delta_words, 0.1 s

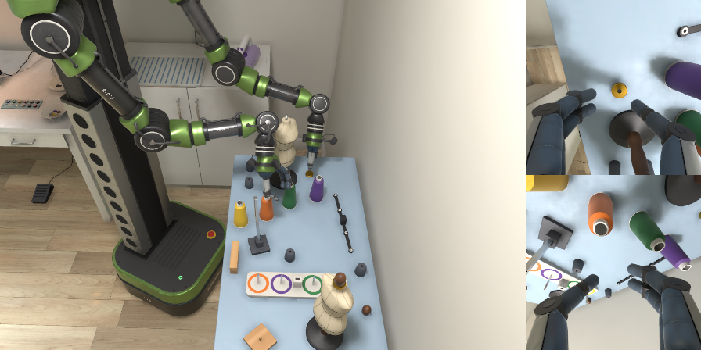R 62 1033 879, 39 90 -18, 53 -6 85, 40, tips 0 -29 145, 12 28 147, -12 28 147. L 191 1130 1112, 1 100 2, -19 2 -98, 48, tips 0 33 145, 12 -32 147, -12 -31 146. Base. Camera 1977, 0 74 68, 100 0 0

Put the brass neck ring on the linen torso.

R right 0 open 1t500500500i500500500m500500500 L left 3 down 8 near 3 tipleft 1t500500500i500499500m500500500 B500500500
